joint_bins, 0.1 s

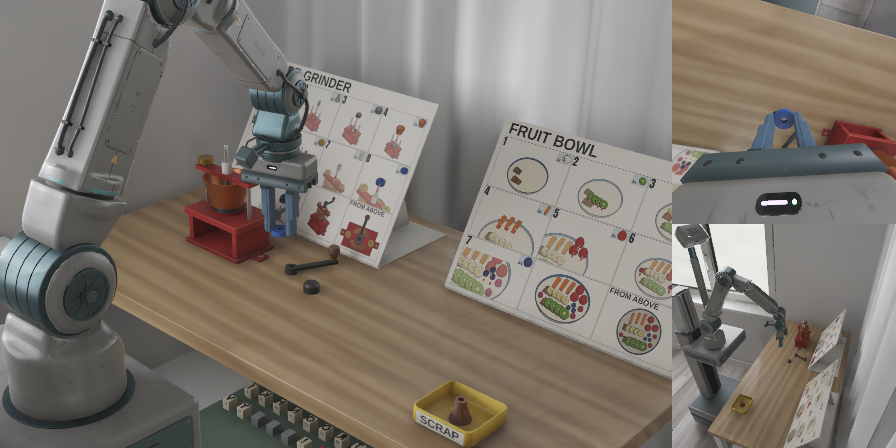R joints -4 24 10 110 -6 46 -2, 517 97 140, 1 0 -100, -32 95 0, 27. Torso joints 495. Camera -546 -1069 858, 65 64 -41, 70 -71 1

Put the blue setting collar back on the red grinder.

124 127 130 116 129 141 129 39 128
